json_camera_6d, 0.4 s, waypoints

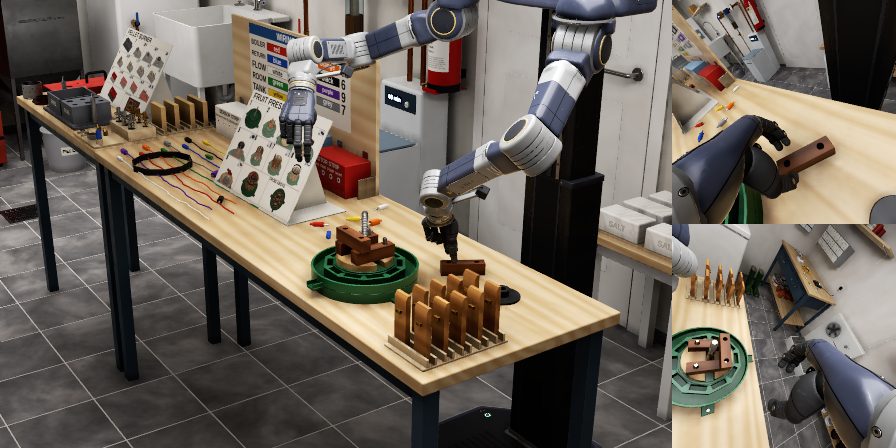R -69 -165 2267, 1 93 37, -12 37 -92, 49, tips 15 15 124, 24 79 126, 6 79 125, -10 40 66, -22 39 59. L 273 67 2320, 21 90 37, 2 37 -93, 41, tips 15 -19 124, 24 -75 125, 7 -75 125, -10 -40 66, -21 -39 59. Base. Camera 979, -1 -93 -37
{"right": {"position": [-0.069, -0.165, 2.267], "rotation": [0.992, 0.038, -0.119, -0.125, 0.368, -0.921], "gripper": 0.049, "thumb": [0.015, 0.015, 0.124], "index": [0.024, 0.079, 0.126], "middle": [0.006, 0.079, 0.125], "ring": [-0.010, 0.040, 0.066], "little": [-0.022, 0.039, 0.059]}, "left": {"position": [0.273, 0.067, 2.320], "rotation": [0.977, -0.203, -0.064, 0.017, 0.374, -0.927], "gripper": 0.041, "thumb": [0.015, -0.019, 0.124], "index": [0.024, -0.075, 0.125], "middle": [0.007, -0.075, 0.125], "ring": [-0.010, -0.040, 0.066], "little": [-0.021, -0.039, 0.059]}, "base": [0.000, 0.000, 0.000]}

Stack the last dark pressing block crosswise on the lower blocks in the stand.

{"right": {"position": [-0.070, -0.165, 2.267], "rotation": [0.992, 0.038, -0.119, -0.125, 0.368, -0.921], "gripper": 0.049, "thumb": [0.015, 0.015, 0.124], "index": [0.024, 0.079, 0.126], "middle": [0.006, 0.079, 0.125], "ring": [-0.010, 0.040, 0.066], "little": [-0.021, 0.039, 0.059]}, "left": {"position": [0.272, 0.094, 2.331], "rotation": [0.976, -0.207, -0.063, 0.018, 0.367, -0.930], "gripper": 0.041, "thumb": [0.015, -0.019, 0.124], "index": [0.024, -0.075, 0.125], "middle": [0.007, -0.074, 0.125], "ring": [-0.010, -0.040, 0.066], "little": [-0.021, -0.039, 0.059]}, "base": [0.000, 0.000, 0.000]}
